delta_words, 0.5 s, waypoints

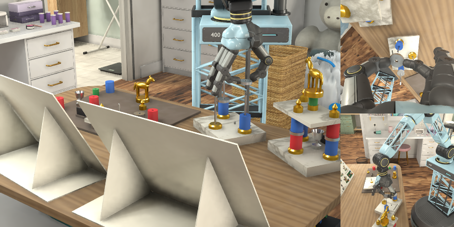R 210 474 1588, 9 100 2, -97 9 -24, 29, tips 0 -28 159, 30 101 174, 0 24 160, -30 99 175. Camera 659, -1 34 94, 100 2 0

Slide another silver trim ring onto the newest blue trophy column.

R right 2 down 14 near 4 tipaway 0 close 15t500513494i500500500m500482492r500500500
